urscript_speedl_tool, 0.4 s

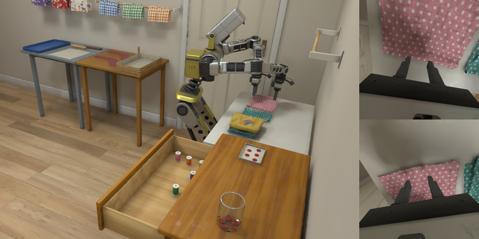R 717 818 1965, -3 100 2, -37 0 -93, 44. L 587 818 2036, 3 100 -1, -39 0 -92, 43. Base. Camera 1644, 2 46 89, 100 -5 0

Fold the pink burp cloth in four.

speedl(in_tool([0.001, -0.015, 0.087, 0.00, 0.00, 0.02]), a=5) # right
rq_move(154) # right
speedl(in_tool([0.000, 0.016, 0.088, 0.00, 0.00, 0.00]), a=5) # left
rq_move(155) # left
set_base([0.000, 0.000, 0.000])
